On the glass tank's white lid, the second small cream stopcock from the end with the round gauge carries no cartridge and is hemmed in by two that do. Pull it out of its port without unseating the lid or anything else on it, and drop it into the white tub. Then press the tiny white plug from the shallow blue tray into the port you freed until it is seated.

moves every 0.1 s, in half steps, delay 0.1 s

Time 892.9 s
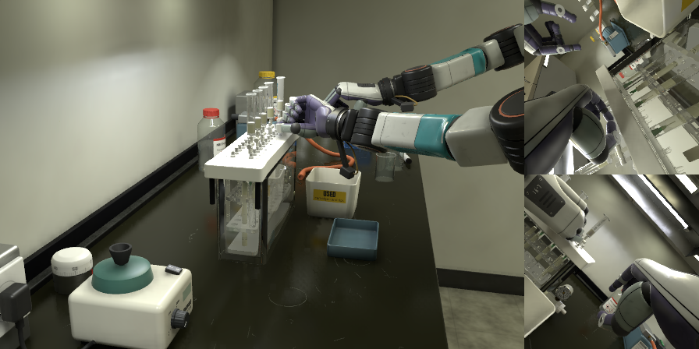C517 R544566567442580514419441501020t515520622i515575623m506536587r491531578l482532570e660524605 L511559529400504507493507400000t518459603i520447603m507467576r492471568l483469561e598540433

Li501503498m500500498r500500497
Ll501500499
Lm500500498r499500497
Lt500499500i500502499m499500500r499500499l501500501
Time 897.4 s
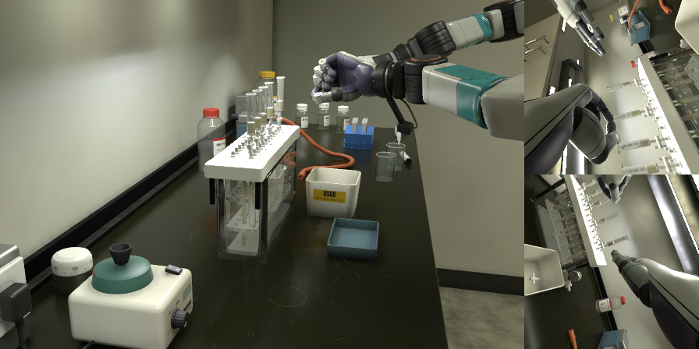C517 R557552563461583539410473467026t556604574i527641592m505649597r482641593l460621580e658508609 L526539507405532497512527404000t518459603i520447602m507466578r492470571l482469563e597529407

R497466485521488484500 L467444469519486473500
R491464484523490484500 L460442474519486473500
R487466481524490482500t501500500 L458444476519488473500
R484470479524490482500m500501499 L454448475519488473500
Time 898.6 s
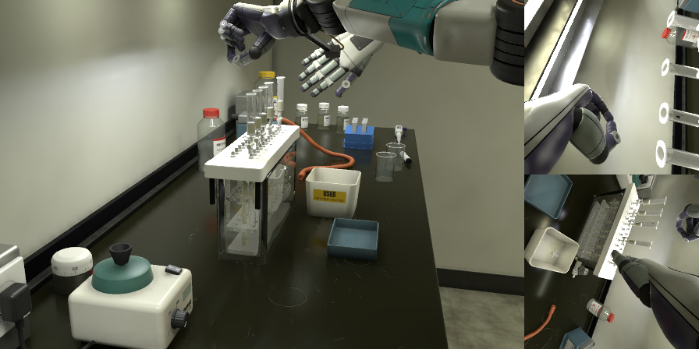C517 R547539550477566572422532446027t555604574i527641592m505651596r482641593l460621580e630491592 L487525499428569496545542421000t518459603i520447602m507466578r492470571l482469563e587509419

R480504474519490487500 L454534506502498498500
R484504477518492489500 L465528504502498498500
R486502479516492491500e471490460 L471522503502498498500
R484502477512492490500e478488465 L475518502
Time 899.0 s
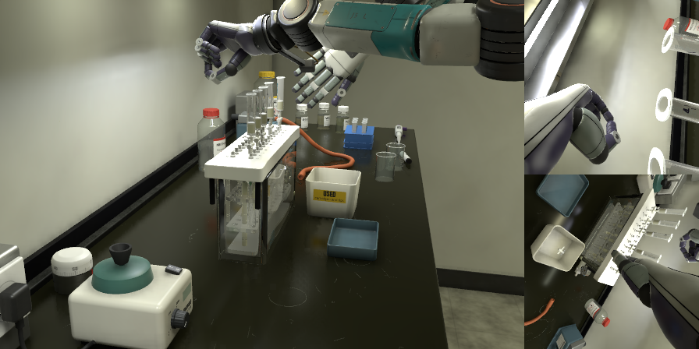C517 R543540545478557579429547447027t555604574i527641592m505651596r482641593l460621580e622489582 L478532500429571497547543423000t518459603i520447602m507466578r492470571l482469563e585508430

R485502481510494492500 L486508499
R489502484510496492500 L498504498500498500500
R492498488509496494500 L500494498
R496502489507496495500
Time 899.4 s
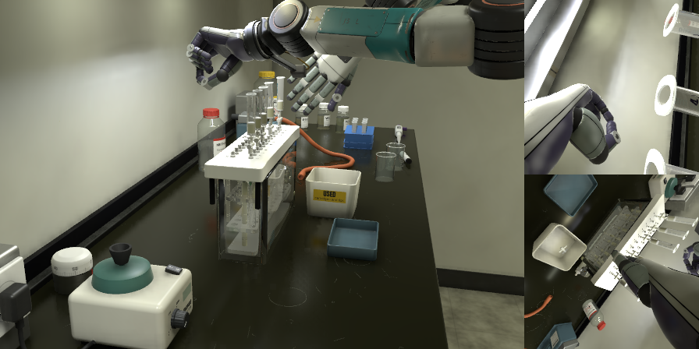C517 R539540541478552583435556448027t555604574i527641592m505651596r482641593l460621580e617487575 L475534500430571496548543424000t518459603i520447602m507466578r492470571l482469563e585509434

hold
R500500500 L502500502
hold
hold
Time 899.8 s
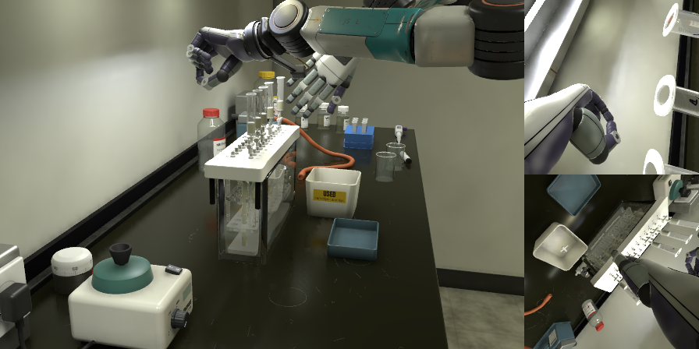C517 R538541540478550584437558448027t555604574i527641592m505651596r482641593l460621580e616487573 L475534500430571496548543424000t518459603i520447602m507466578r492470571l482469563e585509434

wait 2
L502500502
L502500502
L500500502
hold
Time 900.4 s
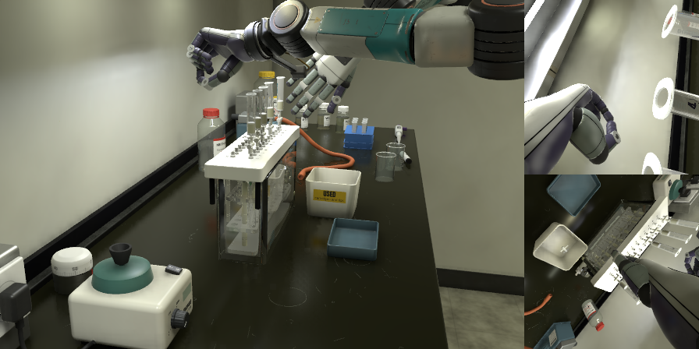C517 R538541540478550583437558448027t555604574i527641592m505651596r482641593l460621580e616487573 L475535501430571496548543424000t518459603i520447602m507466578r492470571l482469563e585509434

hold
hold
R500498500 L502498500
R500498502e500502500 L500498502e498502500
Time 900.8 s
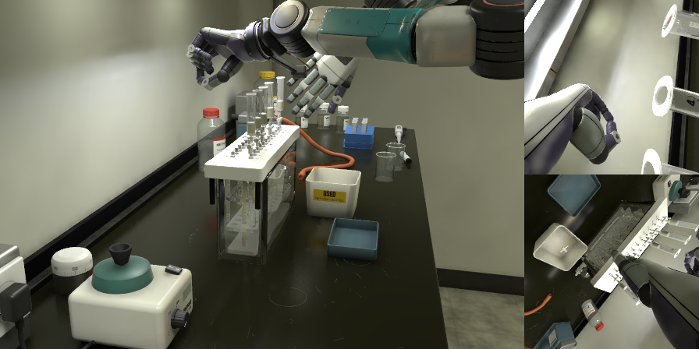C517 R539540539478550583437558448027t555604574i527641592m505651596r482641593l460621580e616487573 L475534500430571496548543424000t518459603i520447602m507466578r492470571l482469563e585509435

Re502506502 Le498506500
Re502510502 Le498510498
R500496500e500512500 L502494500e497512495
Re500516500 Le495516493
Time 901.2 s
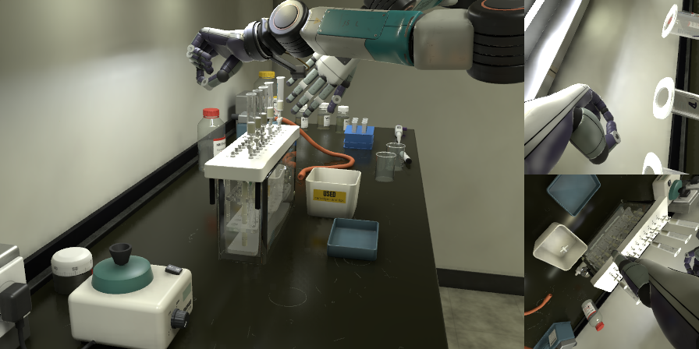C517 R539540540478550583437558448027t555604574i527641592m505651596r482641593l460621580e616489573 L475534501430571496548543424000t518459603i520447602m507466578r492470571l482469563e585510434

Re500518500 Le496518491
Re500518500 Le495518493
Re500518500 Le497520495
Re500520500 Le496520497
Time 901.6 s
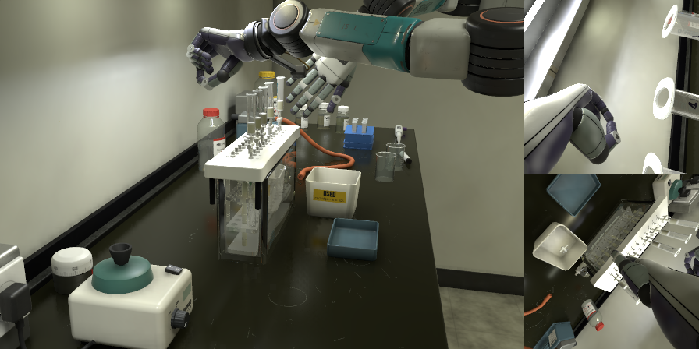C517 R538540540478550583437558448027t555604574i527641592m505651596r482641593l460621580e616493573 L475534501430571496548543424000t518459603i520447602m507466578r492470571l482469563e584514433

Re500520500 Le496518497
Re500520500 L500500500e496518497
Re500518500 Le496518497
R502500500e500516498 Le498516498
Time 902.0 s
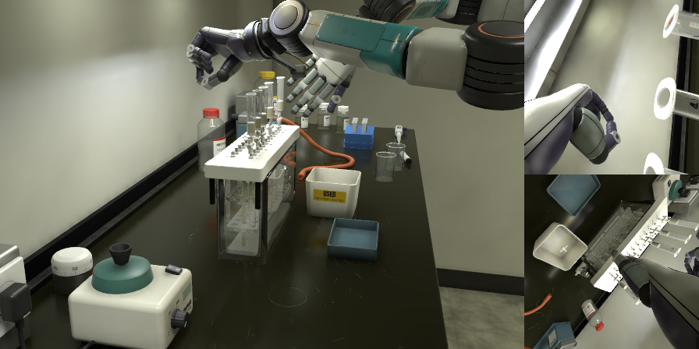C517 R538540540478550583437558448027t555604574i527641592m505651596r482641593l460621580e616497573 L475535501430571496548543424000t518459603i520447602m507466578r492470571l482469563e583518432

Re500514500 Le498512498
L502500500
hold
hold
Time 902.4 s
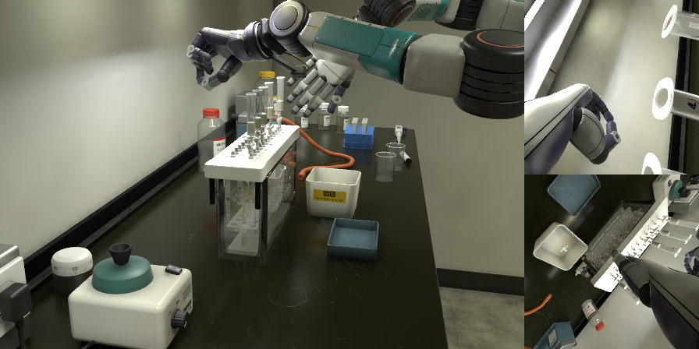C517 R539540540478550583437558448027t555604574i527641592m505651596r482641593l460621580e616500573 L475534501430571496548543424000t518459603i520447602m507466578r492470571l482469563e582521432

hold
hold
hold
L502498498
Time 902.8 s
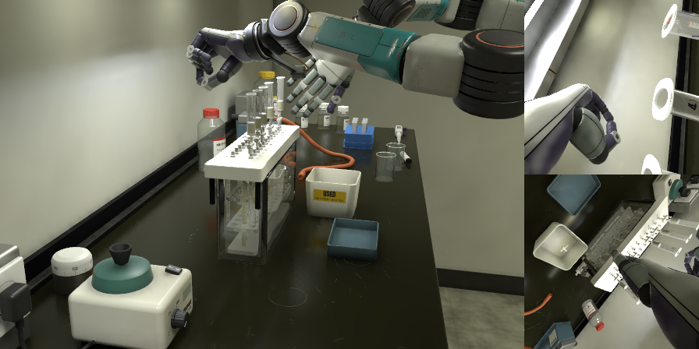C517 R539540540478550583437558448027t555604574i527641592m505651596r482641593l460621580e616500573 L475535501430571496548543424000t518459603i520447602m507466578r492470571l482469563e582521432

R498500500
R486500501 L498506498499500496500
R475500505 L502508500498500491500
R466500508 L504508503498500489500
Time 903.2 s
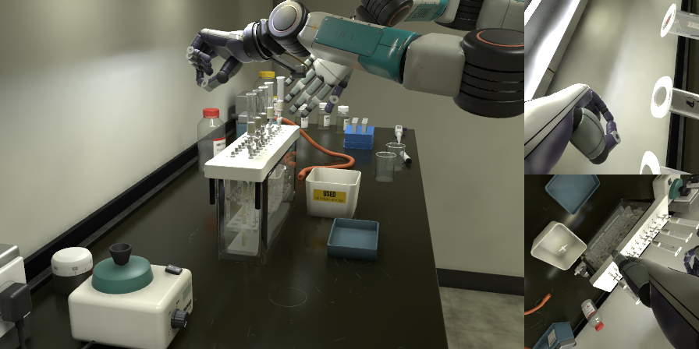C517 R537540540478550583437558448027t555604574i527641592m505651596r482641593l460621580e616500573 L475535501431573496549542423000t518459603i520447602m507466578r492470571l482469563e582521433

R461500511500500498500 L501510504498500489500
R457500514 L502512502496500489500
R452500516 L504510503496500489500
R453504514500496498500 L503508505498500491500
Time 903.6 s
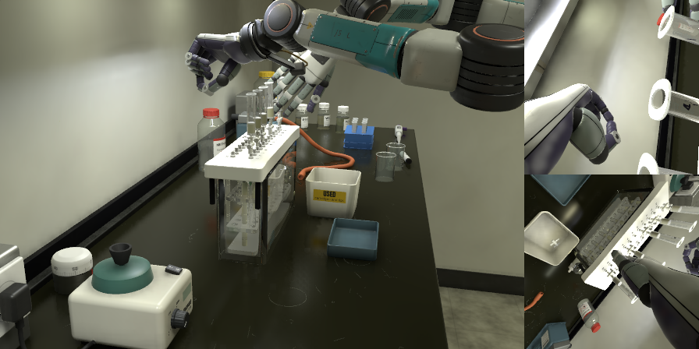C517 R527541543479551584437559449027t555604574i527641592m505651596r482641593l460621580e613501568 L475538501438578494552536423000t518459603i520447602m507466578r492470571l482469563e582519436

R453506510498494498500 L502506502499498494500
R453508510496492499500 L502506500497498493500
R454510508496492499500 L502506500497500493500
R454512508496492497500 L502504502499500494500
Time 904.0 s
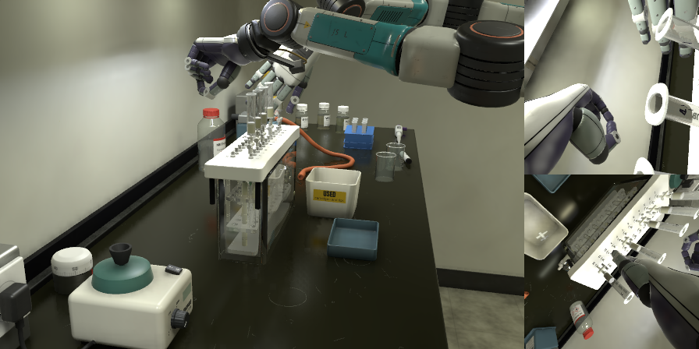C517 R516542545476553582441559445027t555604574i527641592m505651596r482641593l460621580e610504562 L476540501442581492555531422000t518459603i520447602m507466578r492470571l482469563e582518439

R456510506496490497500 L500502500499500496500
R465510500492486497500 L502500500
R474510497492484497500
R481508494492484499500
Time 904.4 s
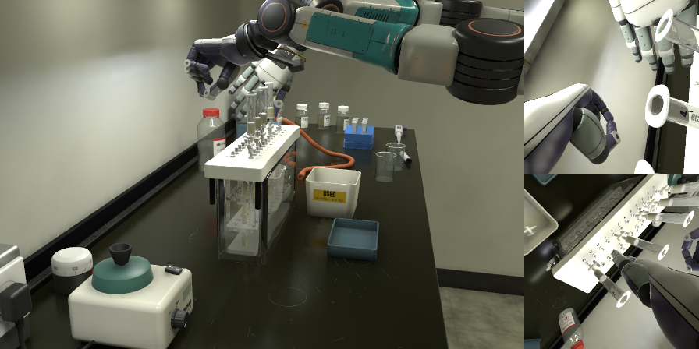C517 R507545546471557577448558437027t555604574i527641592m505651596r482641593l460621580e607507553 L476541502444583492555530422000t518459603i520447602m507466578r492470571l482469563e582518441

R483508495492486499500
R487508494494490499500
R491508494494492501500
R493506495493494503500
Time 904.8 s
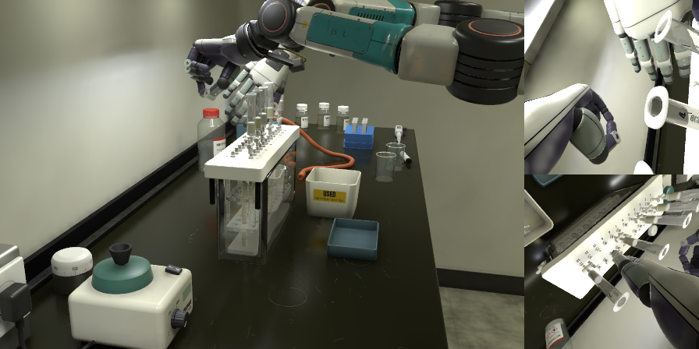C517 R503548544465561571455555430027t555604574i527641592m505651596r482641593l460621580e606509550 L476541502444583492555530422000t518459603i520447602m507466578r492470571l482469563e582518441

R494504497495494503500
R496504497495496503500
R498502498
R500500498500498502500
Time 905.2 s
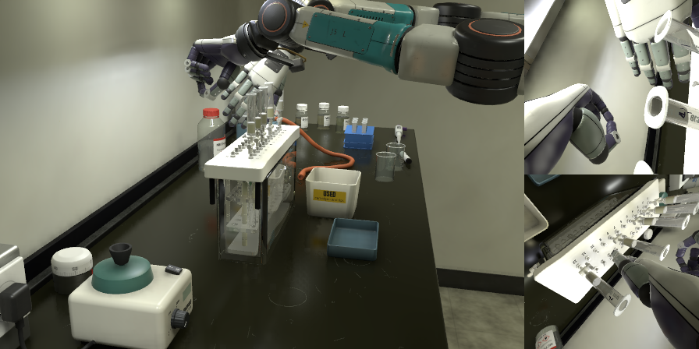C517 R502549543461563567456551426027t555604574i527641592m505651596r482641593l460621580e606511551 L476541502444583492555530422000t518459603i520447602m507466578r492470571l482469563e582518441

hold
L502498498
hold
R500500502
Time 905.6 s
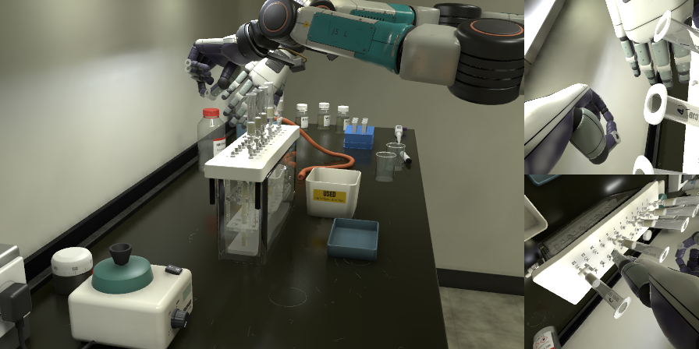C517 R502549543460563567456551426027t555604574i527641592m505651596r482641593l460621580e606511551 L476541501444582492555530422000t518459603i520447602m507466578r492470571l482469563e582518441

hold
R500500500498498500500
R498504498496496499500
R497506495494496501500
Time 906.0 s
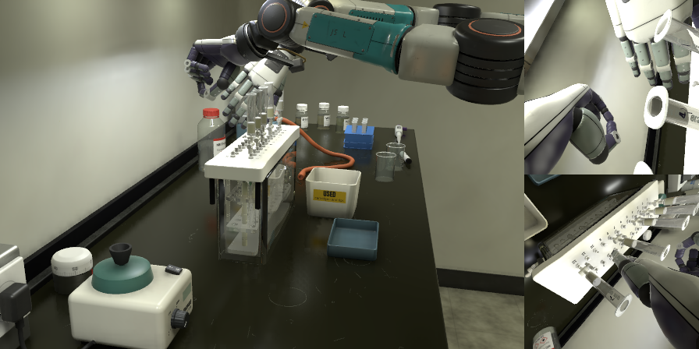C517 R502549543459564566457550425027t555604574i527641592m505651596r482641593l460621580e606511551 L476541502444582492555530422000t518459603i520447602m507466578r492470571l482469563e582518441

R495508493493494503500
R495506495494494501500
R495506495494494501500
R497506493496494501500
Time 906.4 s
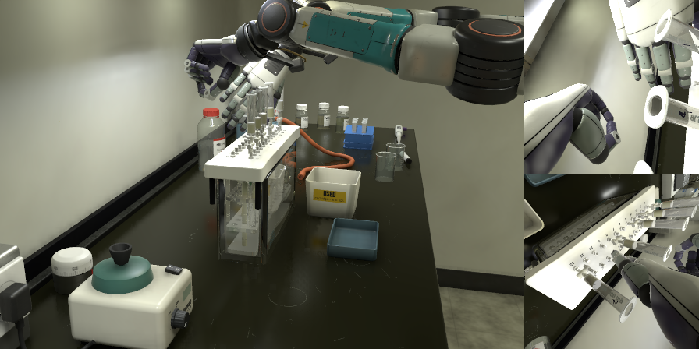C517 R500551542456567560460545420027t555604574i527641592m505651596r482641593l460621580e606513551 L476541502444583492555530422000t518459603i520447602m507466578r492470571l482469563e582518441

R499508496498496500500
R498506498
R498506498
R500504500
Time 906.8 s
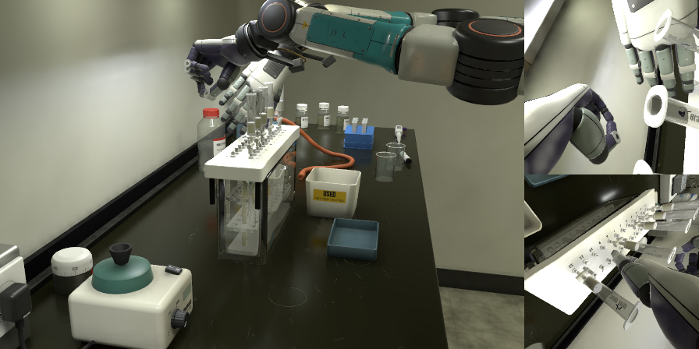C517 R499553541455567559462545419027t555604574i527641592m505651596r482641593l460621580e606514551 L476541501444583492555530422000t518459603i520447602m507466578r492470571l482469563e582518441

R502504502
hold
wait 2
R502500498
hold
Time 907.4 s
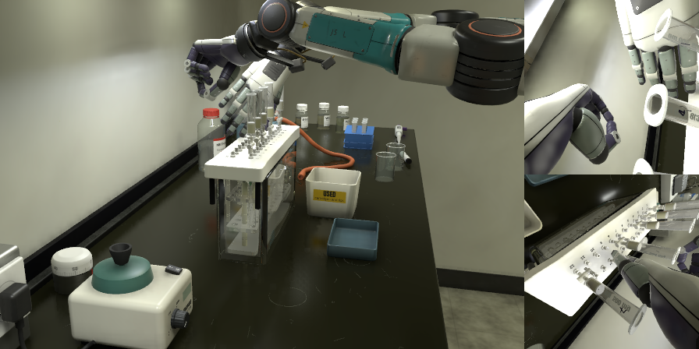C517 R499554541455567559462545419027t555604574i527641592m505651596r482641593l460621580e606514551 L476541501444583492555530422000t518459603i520447602m507466578r492470571l482469563e582518441

R504500501502502500500
R506498501
R506496503502502500500
R506496503502504500500
